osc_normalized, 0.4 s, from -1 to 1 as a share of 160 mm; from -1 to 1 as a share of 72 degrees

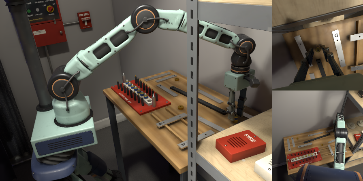R 652 -137 40, 0 0 -100, -96 -26 0, 38. Base. Camera 109 -840 577, 19 88 -44, 96 -25 -10

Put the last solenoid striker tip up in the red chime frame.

[-0.002, -0.004, -0.012, -0.001, 0.001, -0.001, 0.82, 0.000, 0.000, 0.000]
